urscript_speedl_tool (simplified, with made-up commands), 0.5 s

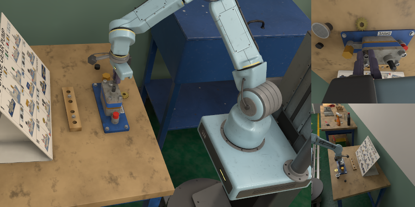R 28 970 1101, 0 100 -1, 46 -1 -89, 12. Camera 1071, 12 69 71, 98 -17 0

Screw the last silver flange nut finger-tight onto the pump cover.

speedl(in_tool([0.004, 0.003, 0.000, 0.00, 0.00, 0.72]), a=5)
rq_move(255)
